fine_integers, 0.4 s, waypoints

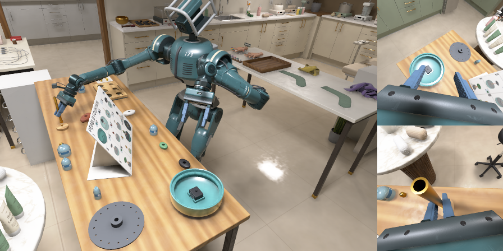R 720 -351 97, 67 0 -74, 0 -100 0, 12. L 511 444 320, 61 26 -74, 39 -92 0, 70. Base. Camera 1128 948 820, -64 -54 -55, -67 74 5
72005,-35102,9656,-29287,85,-11304,1210,51115,44356,32047,-27479,-5576,-10527,7008,0,0,0

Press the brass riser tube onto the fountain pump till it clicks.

60613,-31785,20045,-29281,96,-11310,0,51098,44326,32051,-27478,-5576,-10529,7008,-23,1,0
